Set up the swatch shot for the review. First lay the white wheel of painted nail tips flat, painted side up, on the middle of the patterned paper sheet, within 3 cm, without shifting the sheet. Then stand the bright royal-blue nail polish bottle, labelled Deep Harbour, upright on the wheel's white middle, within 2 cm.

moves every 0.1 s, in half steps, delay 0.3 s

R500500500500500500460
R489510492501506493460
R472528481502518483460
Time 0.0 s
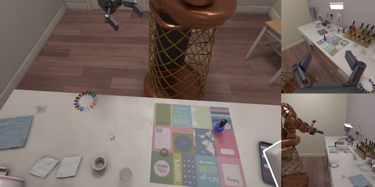C554 R489580381563534431426500433096e478524462

R458542472502526474460
R457544471503528471460e477556490
R457544471506528472460e476550485
R456542473506528472460e481542490
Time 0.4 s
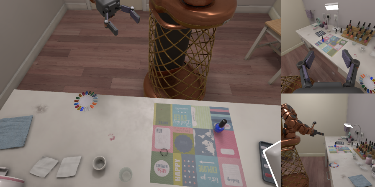C554 R484585377559528425420509440073e476531461

R456542473507528474460e488546490
R456540473508528473460e493544490
R461538473510528472464e493532490
R460540476510528472500e490528489
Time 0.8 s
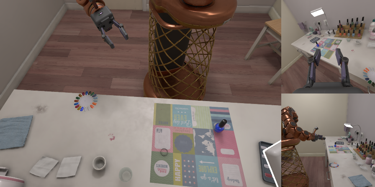C554 R475594372549520415414528457036e472541458

R461536478511528474500
R463534477512528476500
R466534478514528475500
R468534478513528473500
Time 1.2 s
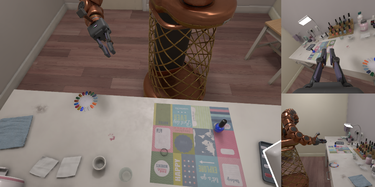C554 R466602366536517408416548476000e470548456

R469532480514528475500
R470532482514528475500
R470532482516528474500
R470532482516528475500
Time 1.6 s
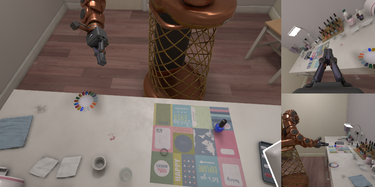C554 R459609362522520405424564496000e471552453

R471530484515528476500
R471528484516528478500
R472528485517528477500
R474528484517528477500
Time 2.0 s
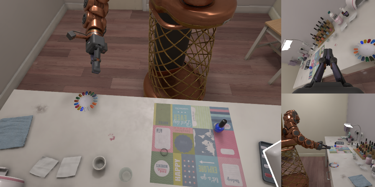C554 R453616358507527404438577517000e472553450

R475530486517530477500
R476530485516530478500
R477530487516530478500
R480528488516528478500
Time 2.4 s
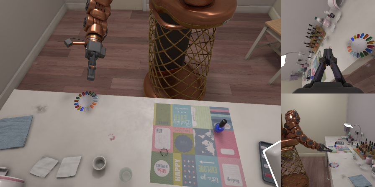C554 R447622355494538408457583537000e474552445

R480528488517528477500
R480530488517530477500
R481530490517530480500
R484530491517530480500
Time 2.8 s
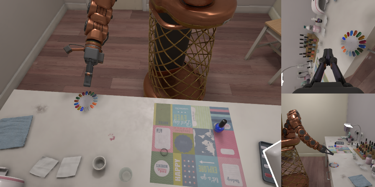C554 R443628352484550415481583552000e476551438

R482530491517530480500
R484530491517530480500
R485530492515528481500
R486526491514526484500
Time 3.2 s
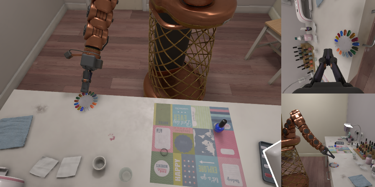C554 R439634351476561424503578562000e477550430

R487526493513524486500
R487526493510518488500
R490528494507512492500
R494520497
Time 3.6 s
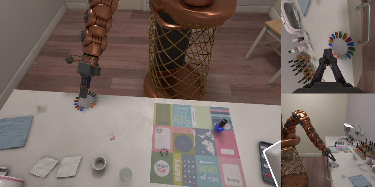C554 R436641349471573438528569567000e479548415

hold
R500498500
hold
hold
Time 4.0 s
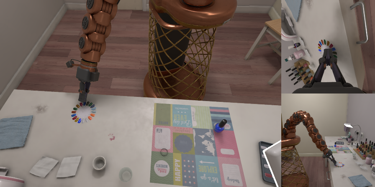C554 R434645348470575441534566568000e479549410

R502502487
R504506464498498501500
R505506450496496502500
R505504450
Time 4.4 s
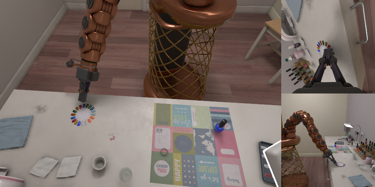C554 R434645347470575441534566567000e479549410

R503500458496498502500
R503502467
R500504479
hold
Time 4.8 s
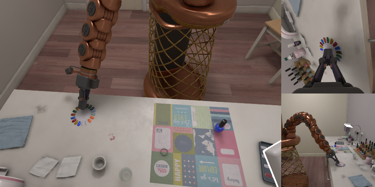C554 R435646337471574439532567567000e481553402

hold
hold
hold
R501498486
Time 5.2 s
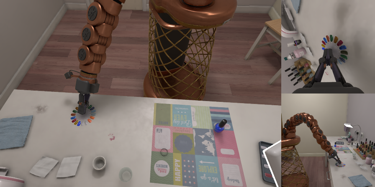C554 R436647334471574439532567567000e481554400

R500498475
R501500481
R499498494
hold
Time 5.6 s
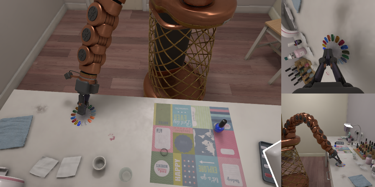C554 R436647332471574439531567567000e482555399

R499498498
hold
R500500500
R498502501
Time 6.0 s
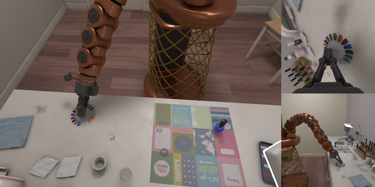C554 R436647331471574439531568567000e482555398

R500506500
R500510500
R500512500
R500512500
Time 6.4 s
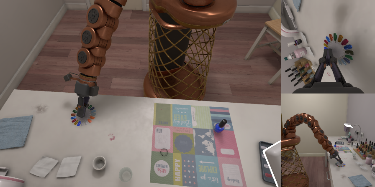C554 R436647331471574439531568567000e482555398

R502512499
R502512499
R500500500
hold
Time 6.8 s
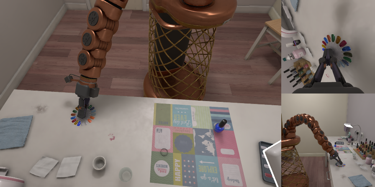C554 R435649331471574439531568567000e482557398

hold
hold
hold
R502500499
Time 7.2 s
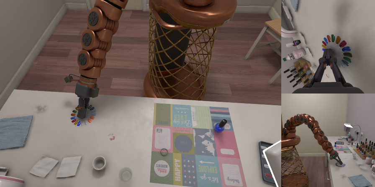C554 R435649331471574439531568567000e482557398

R503502501
R504508503500498500500
R502512508498496501500
R501512520496492500500
R503512535496488500500
R502512546494484501500
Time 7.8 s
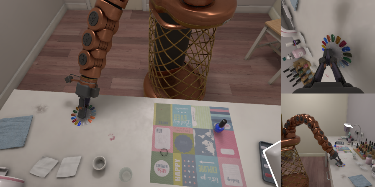C554 R436650331472573438530568566000e481558398

R505514552494482501500
R504512554494480501500
R505514556496480502500
R507512555494478501500
